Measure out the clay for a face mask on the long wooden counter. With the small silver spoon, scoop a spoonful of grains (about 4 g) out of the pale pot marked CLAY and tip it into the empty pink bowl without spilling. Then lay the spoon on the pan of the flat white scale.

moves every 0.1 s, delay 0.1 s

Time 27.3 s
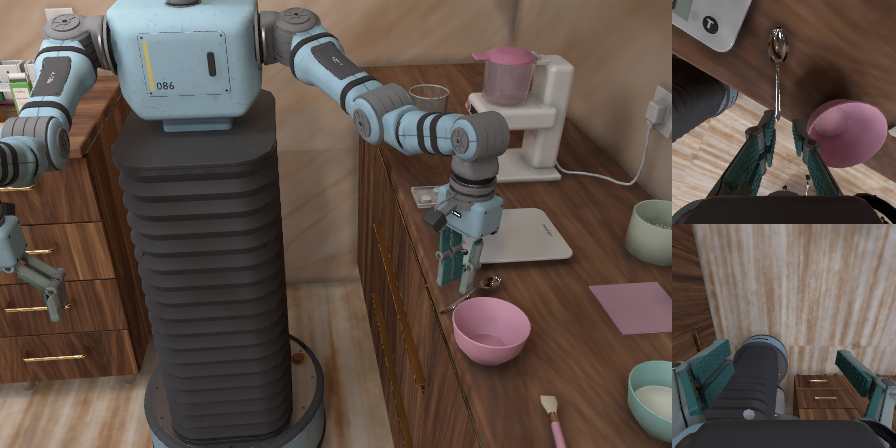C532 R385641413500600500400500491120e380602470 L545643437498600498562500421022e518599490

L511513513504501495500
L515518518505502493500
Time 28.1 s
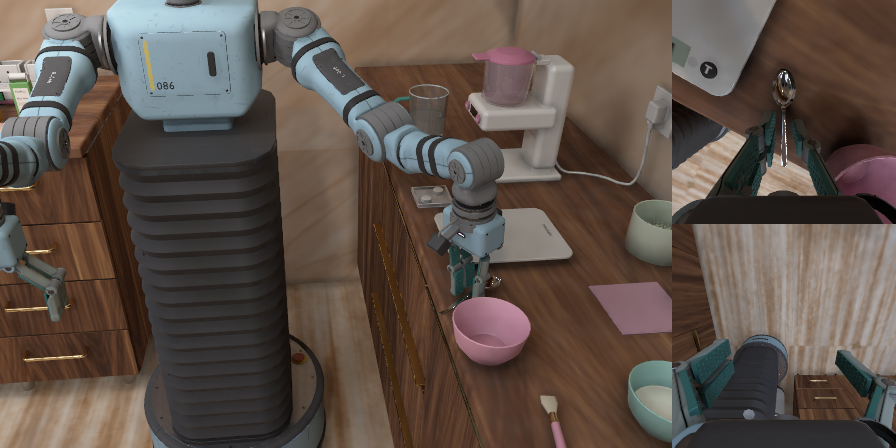C532 R385641413500600500400500491120e380602470 L553655446510599508559500420022e519608494

hold
hold
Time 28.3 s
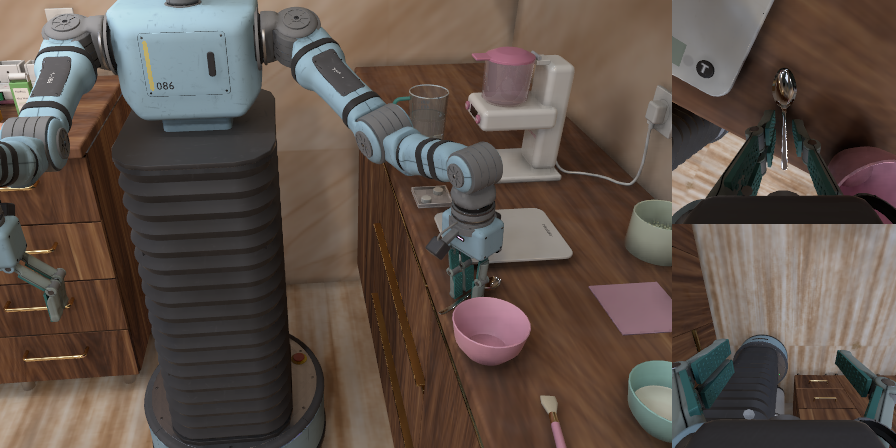C532 R385641413500600500400500491120e380602470 L553656446510599507559500420022e519609494

hold
L500501500500500500478
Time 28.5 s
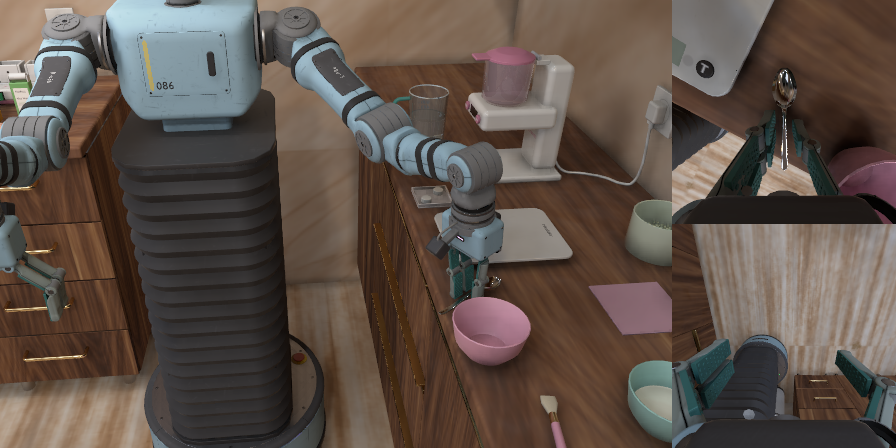C532 R385640413500600500400500491120e380602470 L553656446510599507559500420022e519609494

hold
hold
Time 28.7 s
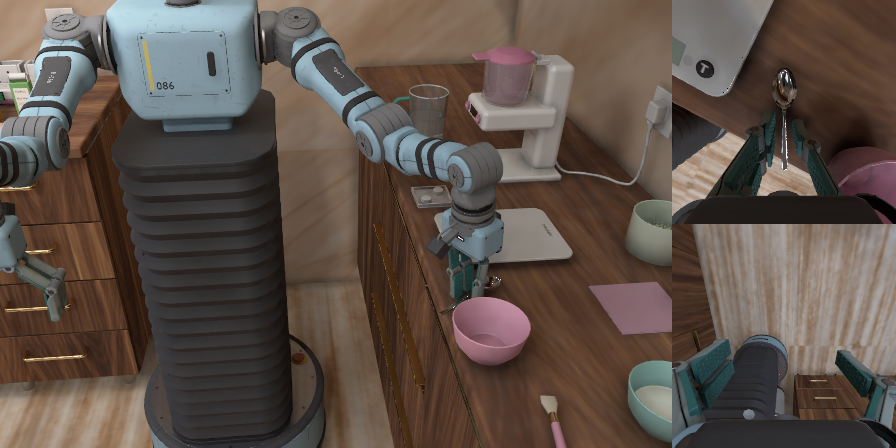C532 R385641413500600500400500491120e380602470 L553656446510599507559500420019e519609494

hold
hold
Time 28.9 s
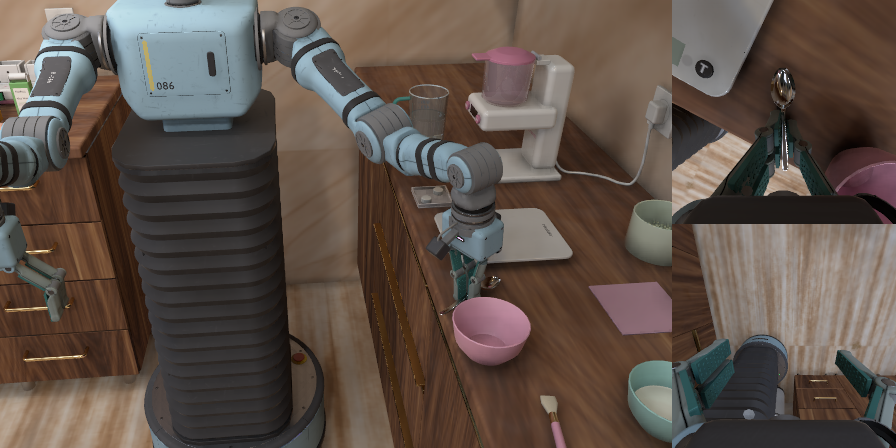C532 R385641413500600500400500491120e380602470 L553656446510599507559500420005e519609494

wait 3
L500499500500501500500
L500498500500502500500
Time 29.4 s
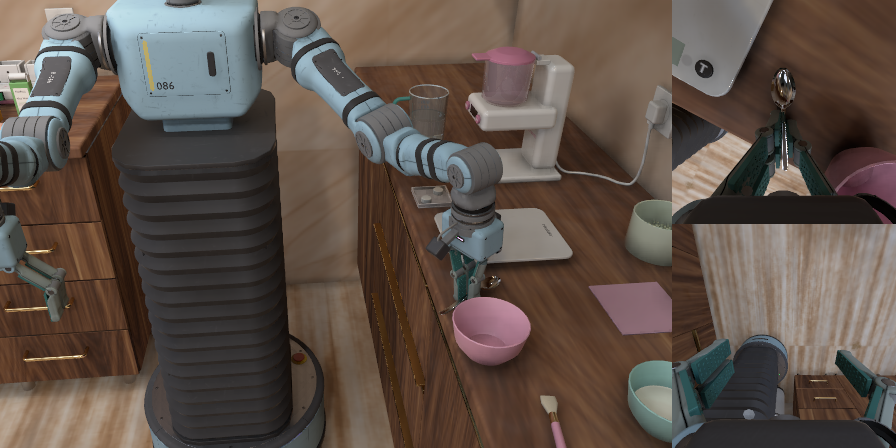C532 R385641413500600500400500491120e380602470 L553656446510599507559500419005e519609494

L499498499500506500500
L497498498500511500500
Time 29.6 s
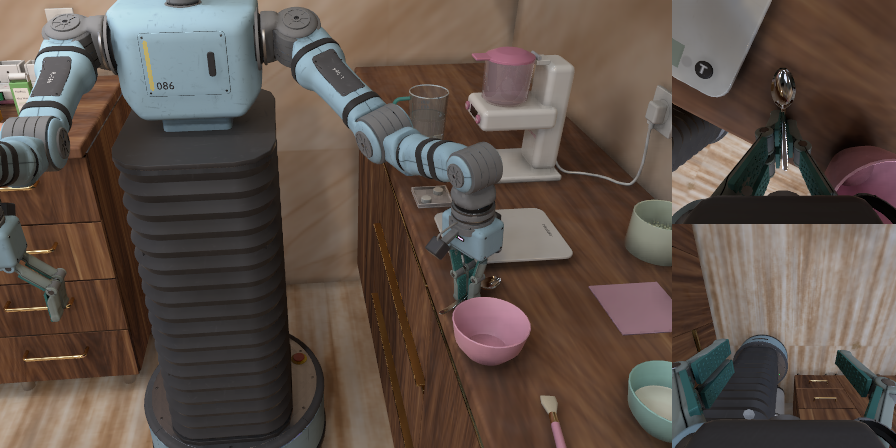C532 R385641413500600500400500491120e380602470 L553656446510599507557500418005e519609494

L495498496500517500500
L494499495500520500500
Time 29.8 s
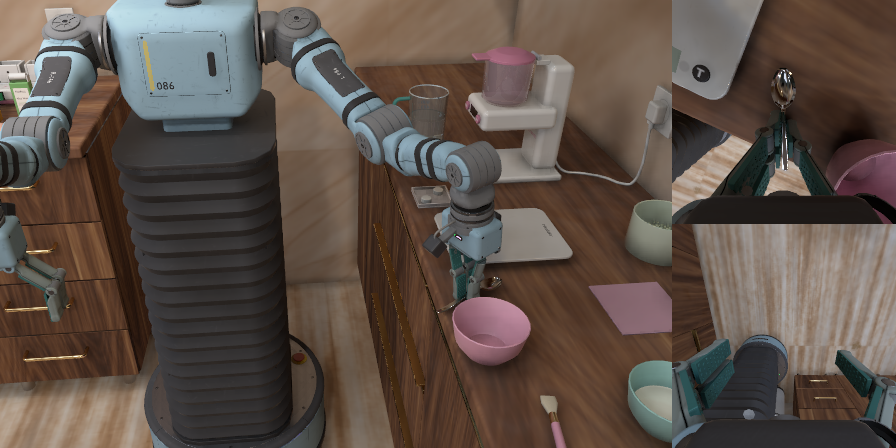C532 R385641413500600500400500491120e380602470 L552656445510599506551500414005e519610494

L494500495500522500500
L494500495500522500500
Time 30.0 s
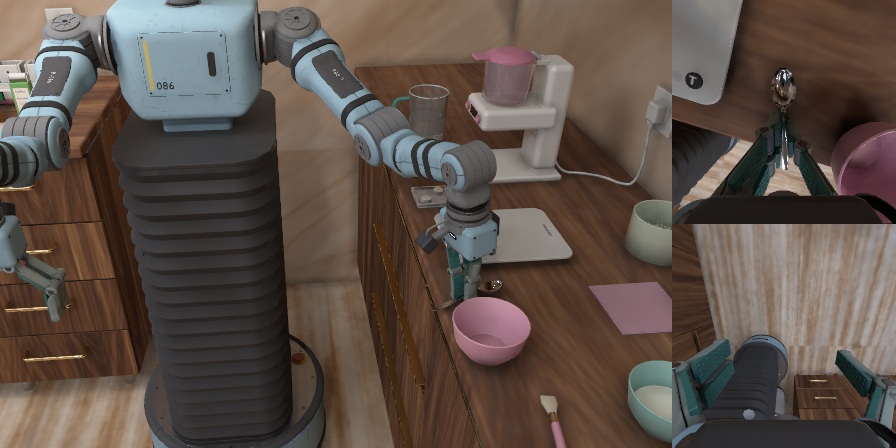C532 R385641413500600500400500491120e380602470 L551655444511599505537500407005e518611494

L494500495500522500500
L494500495500522501500
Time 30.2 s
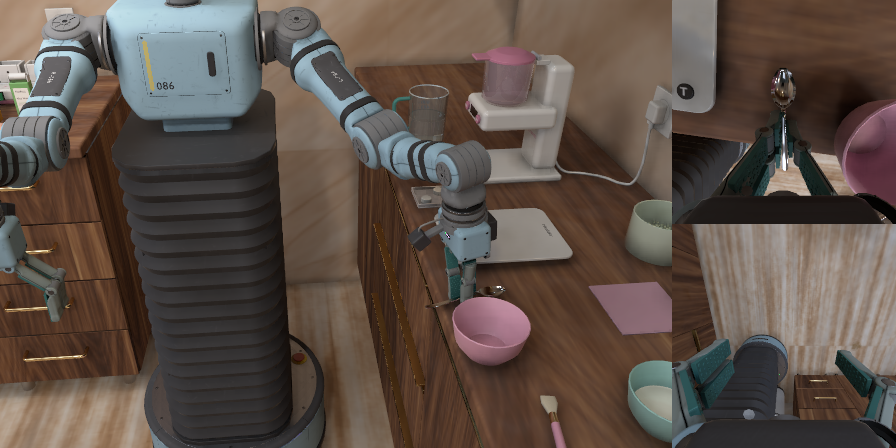C532 R385641413500600500400500491120e380602470 L550655443512599503521500402005e518612495

L495501496500520501500
L496501496500517500500
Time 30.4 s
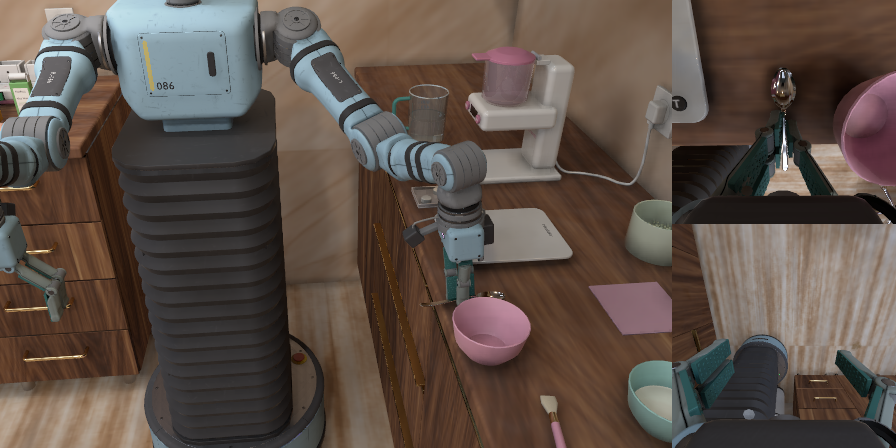C532 R385641413500600500400500491120e380602470 L548656442512599501504500400005e517613495

L497501498500511500500
L498501499500506500516
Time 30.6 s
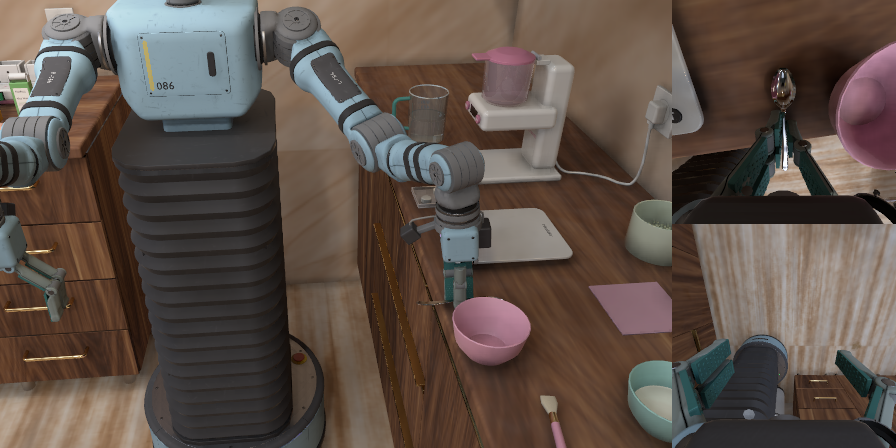C532 R385641413500600500400500491120e380602470 L547656441512599499488500401005e517614495

hold
hold
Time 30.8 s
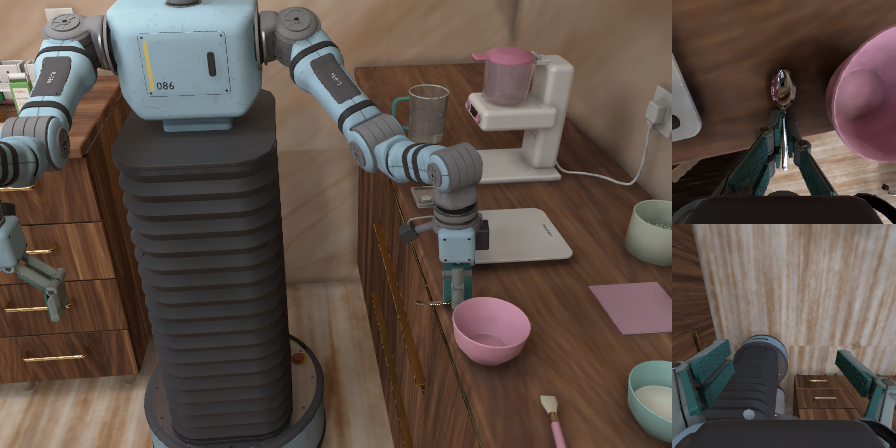C532 R385641413500600500400500491120e380602470 L547656441512599499485500401012e517614495

hold
hold
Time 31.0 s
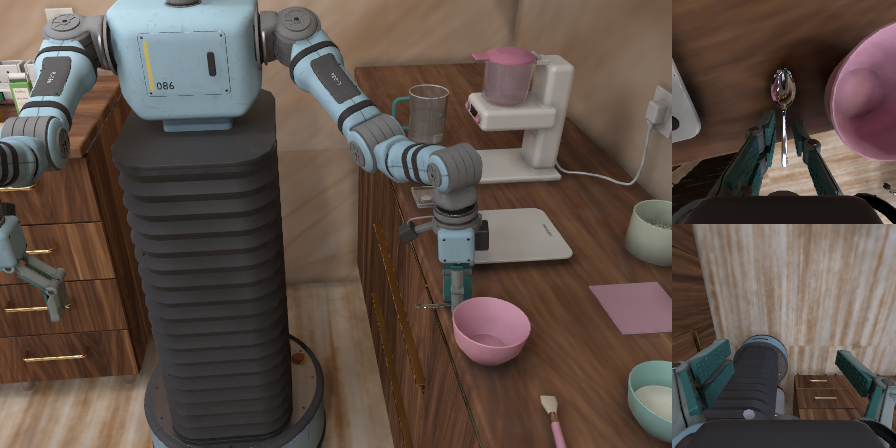C532 R385641413500600500400500491120e380602470 L547656441512599499485500401022e517614495

hold
L498499501499500496500
L495498501498500492500
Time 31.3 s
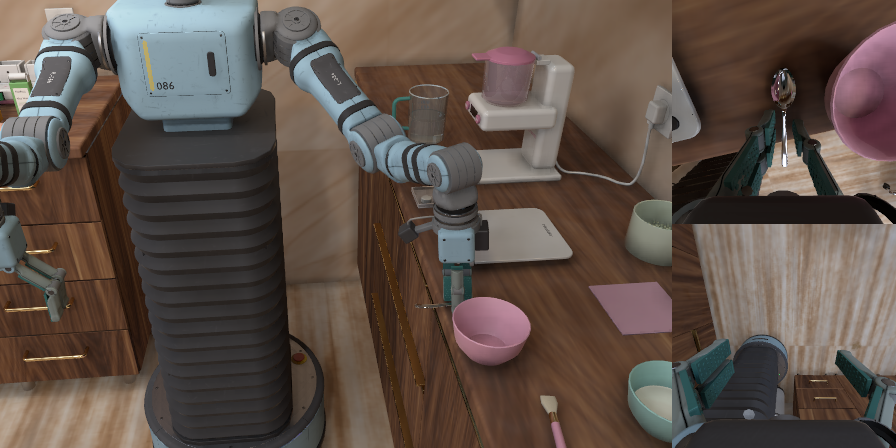C532 R385641413500600500400500491120e380602470 L547656441513599498485500401022e516615495

L491497501498500486500
L486497502498500481500
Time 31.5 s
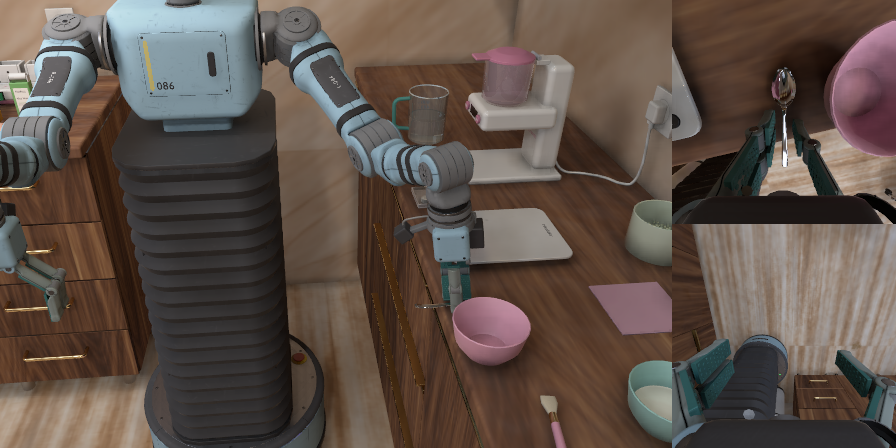C532 R385641413500600500400500491120e380602470 L546656441518598497485500401022e515617496

L484498502497500478500
L484500502497500477500
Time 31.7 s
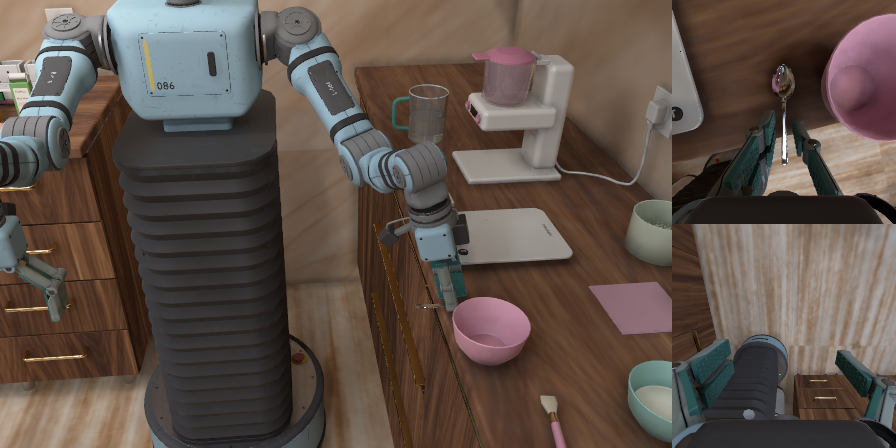C532 R385641413500600500400500491120e380602470 L543655441532595495485500401022e511624498

L485502503498499476500
L486503503498499475500
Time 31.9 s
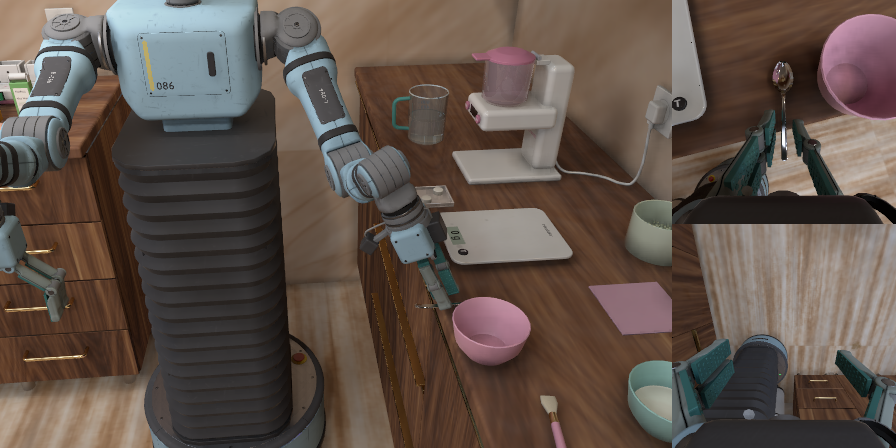C532 R385641413500600500400500491120e380602470 L539655442551585491484499401022e499634501

L489506502499500476500
L491509501500500476500
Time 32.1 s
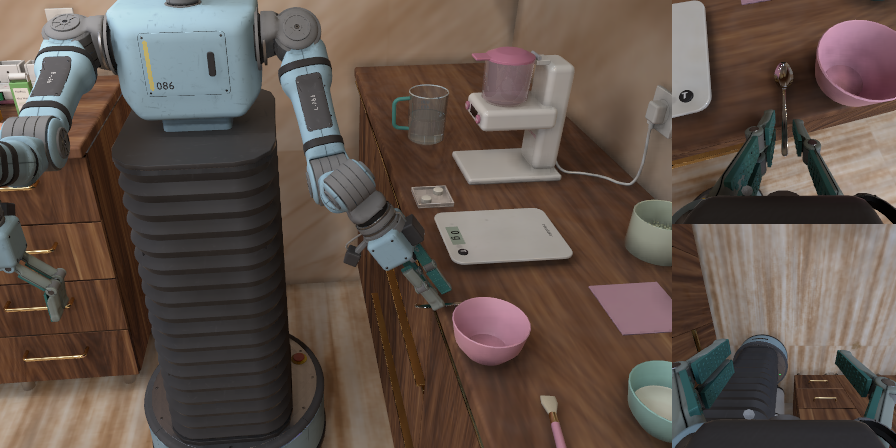C532 R385641413500600500400500491120e380602470 L537655442563577490485500401022e494636502

L492509501500500475500
L493508501500500475500
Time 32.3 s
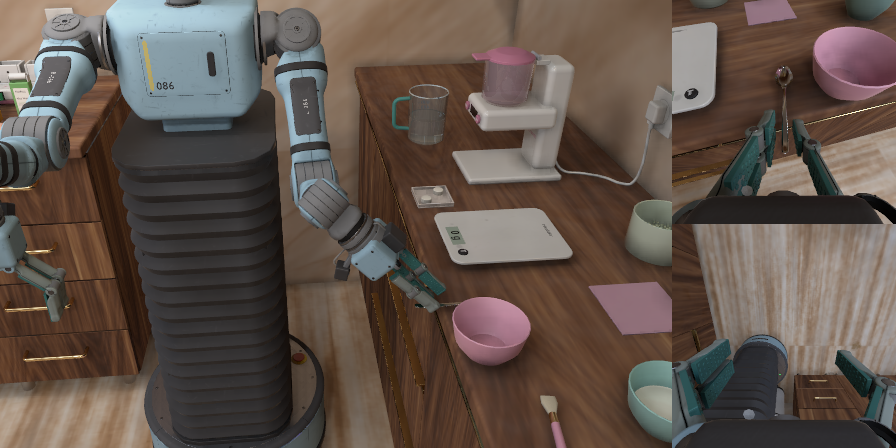C532 R385641413500600500400500491120e380602470 L535657443578562490485503401022e483641506

L494507501500501476500
L496506501501502477500
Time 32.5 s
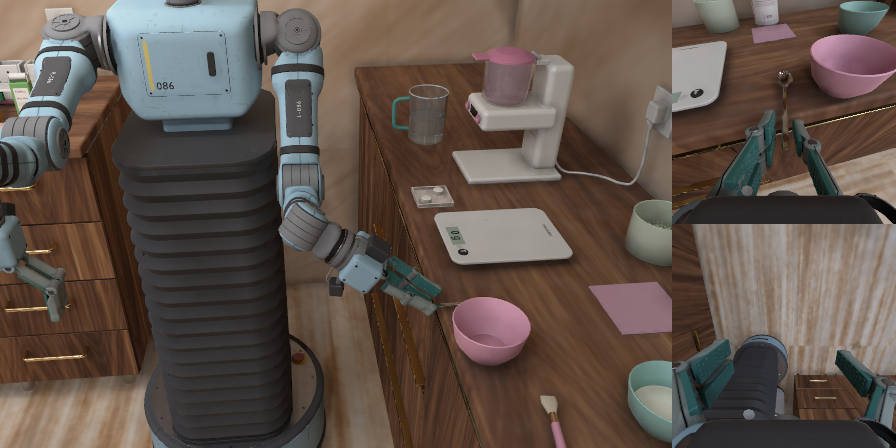C532 R385641413500600500400500491120e380602470 L534659443586550491486505401022e480642507

L497504500501502478500
L498503500500502480500
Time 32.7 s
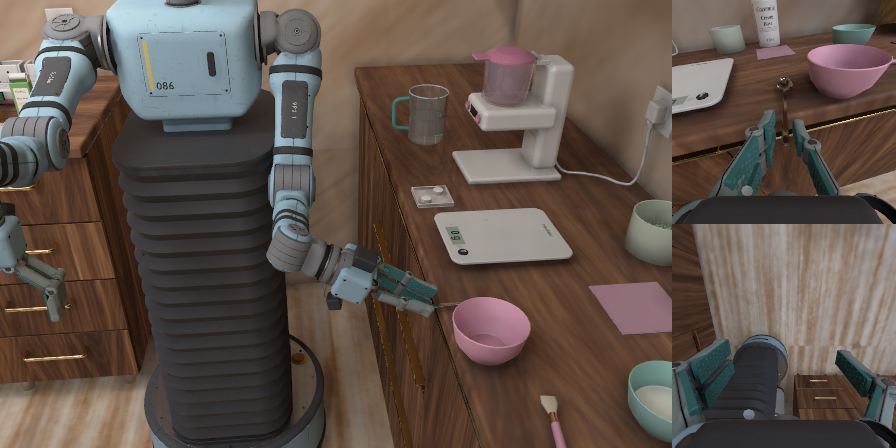C532 R385641413500600500400500491120e380602470 L533660443595531490487509401022e475644509

L499501499500502485500
L500500499500501491500
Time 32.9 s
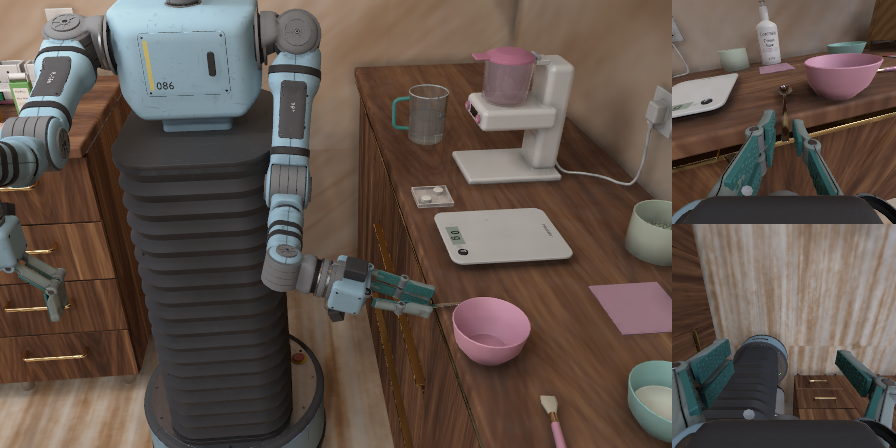C532 R385641413500600500400500491120e380602470 L533661443598517489487511401022e475644509

L500500500500501496500
hold
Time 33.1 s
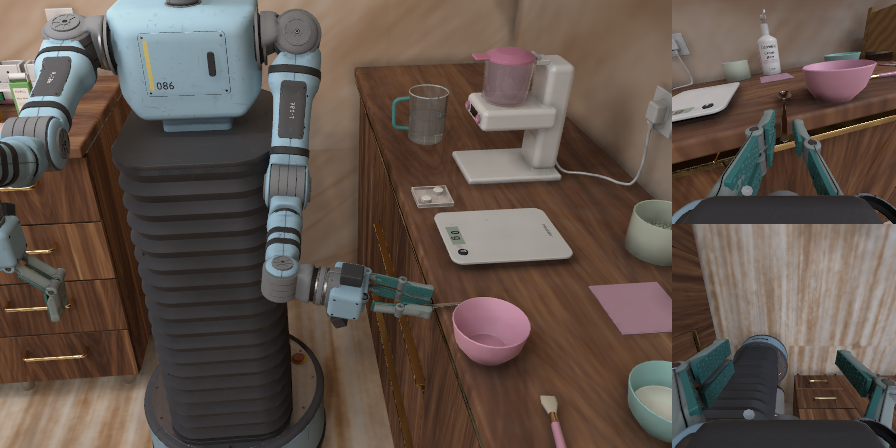C532 R385641413500600500400500491120e380602470 L533661443599511488487512402022e475643509

L500500500500500500500
L500500500
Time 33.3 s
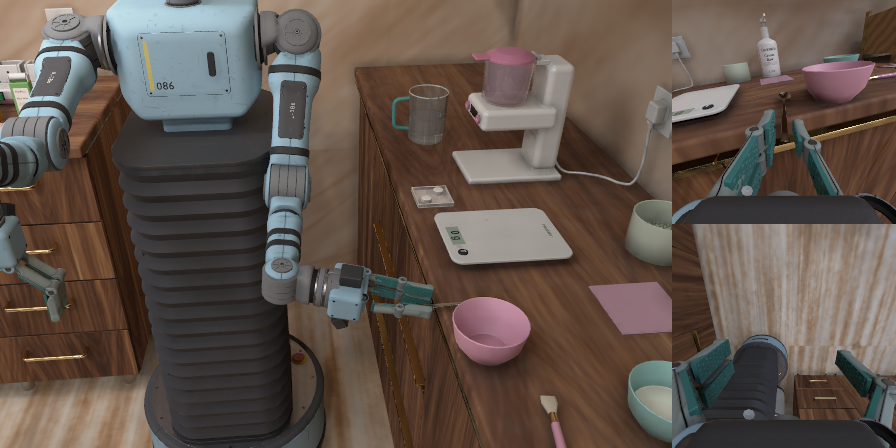C532 R385641413500600500400500491120e380602470 L533661443599511488487512402022e475643509

hold
hold
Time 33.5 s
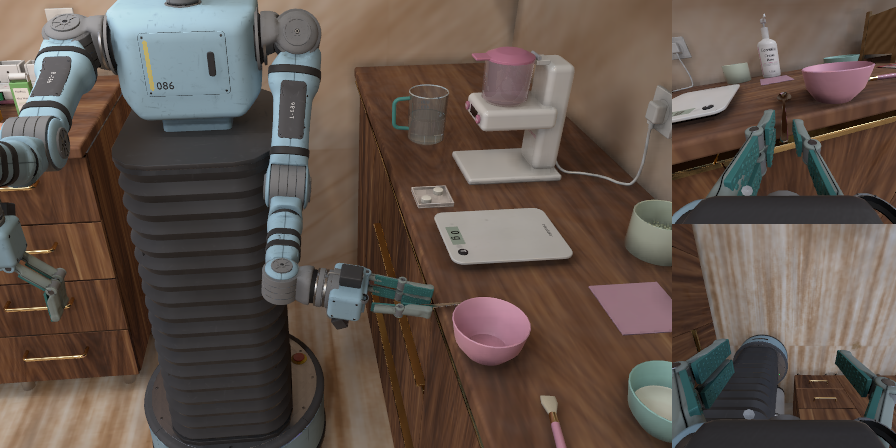C532 R385641413500600500400500491120e380602470 L533661443599511488487512402022e475643509

L500499500
L500498500500500500478
hold
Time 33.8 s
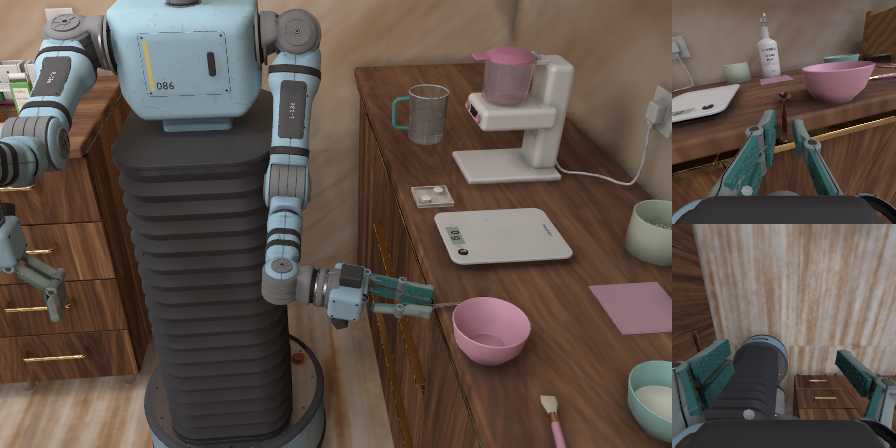C532 R385641413500600500400500491120e380602470 L533660443599511488487512402022e475643509

hold
hold
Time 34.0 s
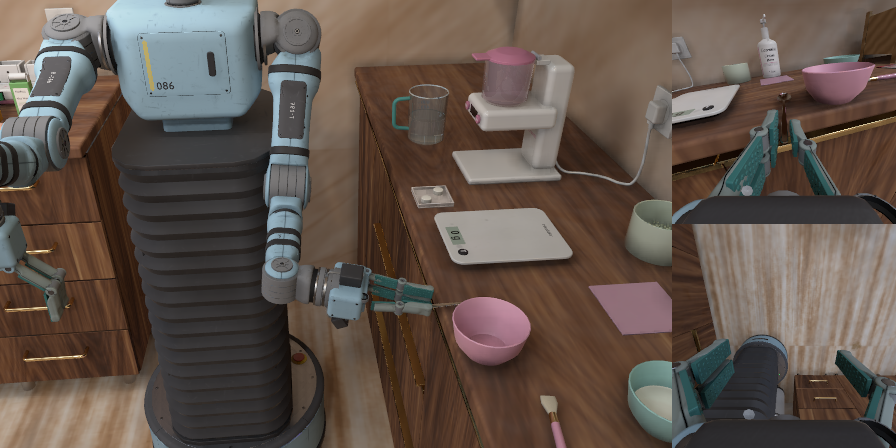C532 R385641413500600500400500491120e380602470 L533660443599511488487512402009e475643509

hold
hold
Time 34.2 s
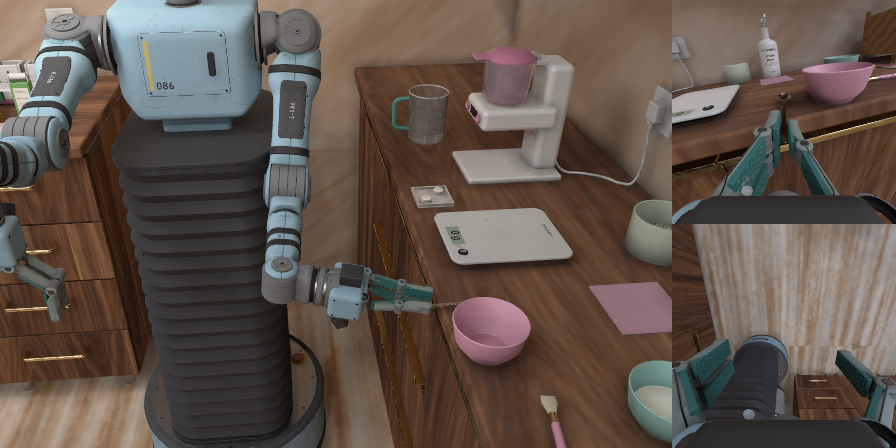C532 R385641413500600500400500491120e380602470 L533660443599511488487512402008e475643509

L501496500499500501500
L503491500498500503500
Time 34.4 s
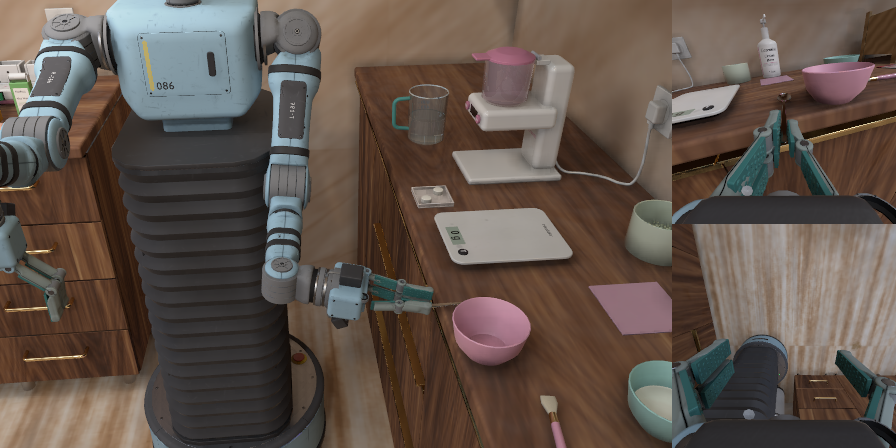C532 R385641413500600500400500491120e380602470 L533660443599512488487511402008e475644509

L506483500497500506500
L510477502495500508500
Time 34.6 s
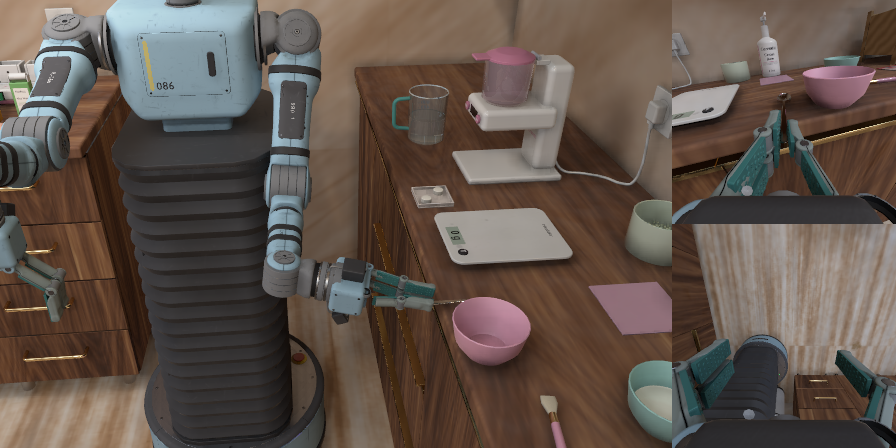C532 R385641413500600500400500491120e380602470 L533658442598515488486510401008e475644509

L517471507495500509500
L525469512497500509500
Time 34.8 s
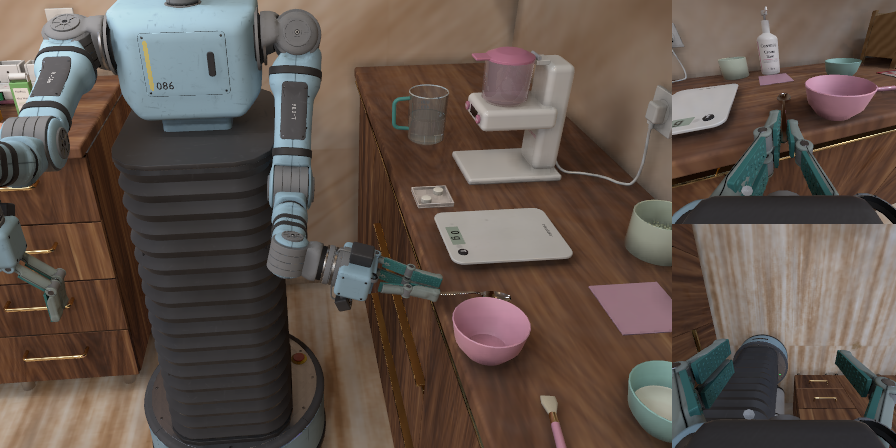C532 R385641413500600500400500491120e380602470 L536652443597522487485505401008e476645510

L535468518498499508500
L542468524500499508500
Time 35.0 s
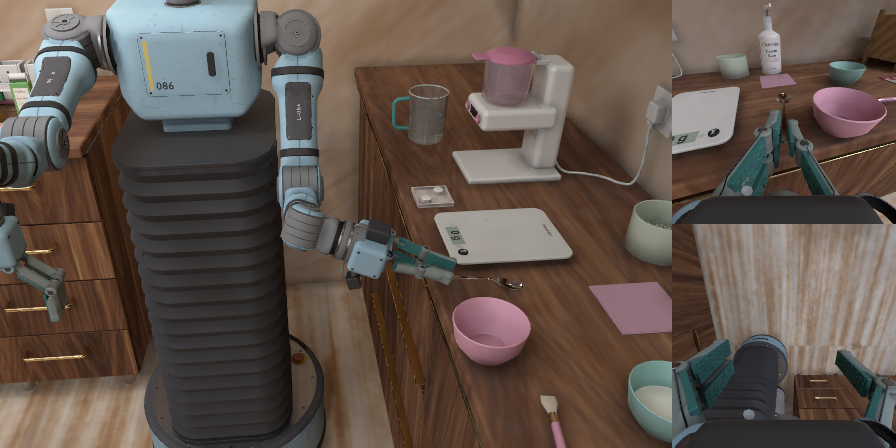C532 R385641413500600500400500491120e380602470 L542645446595529485484501401008e481646512

L545470527501500508500
L547471528502500508500
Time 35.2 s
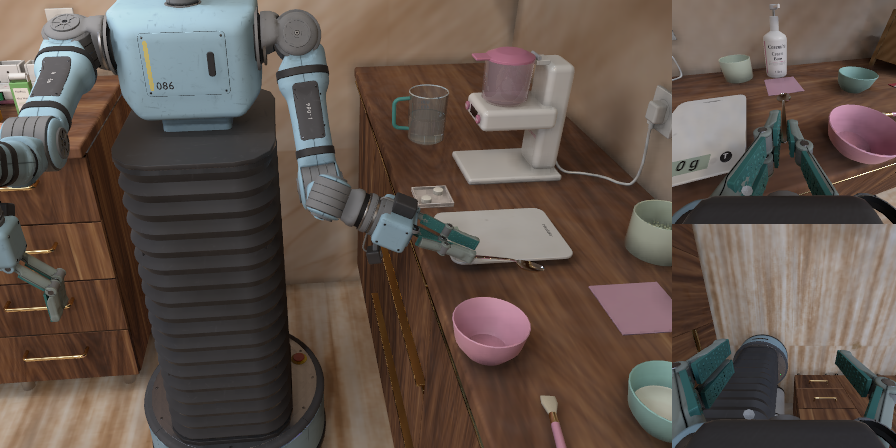C532 R385641413500600500400500491120e380602470 L552638451592535484483500401008e491645513

L549474528502500509500
L551477528502500510500
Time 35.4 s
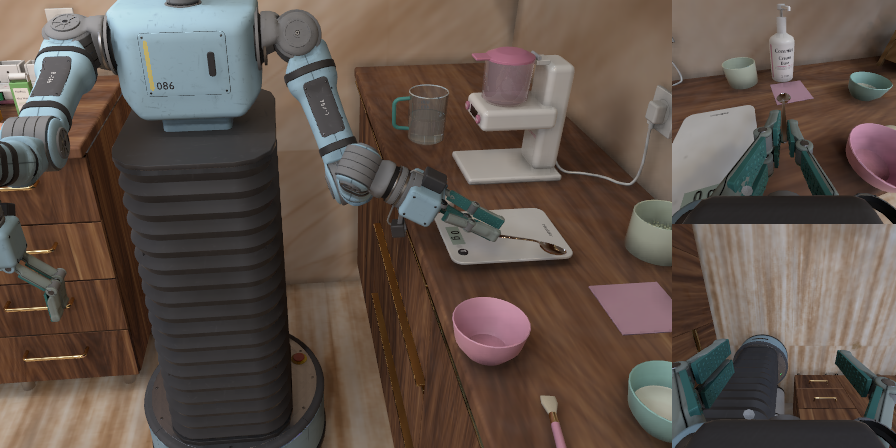C532 R385641413500600500400500491120e380602470 L562632457590541484482500402008e505643516

L553481528503501511500
L554485527503502511500
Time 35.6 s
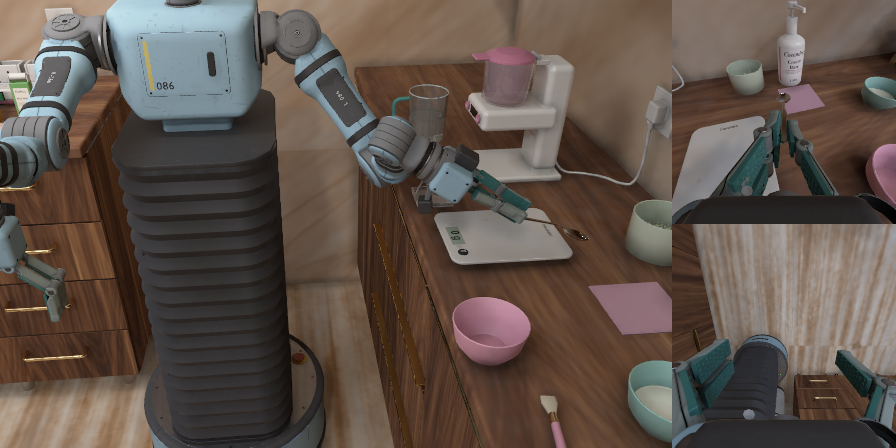C532 R385641413500600500400500491120e380602470 L576627464585550484481501402008e530630524

L555486528503502511500
L554487529502502512500
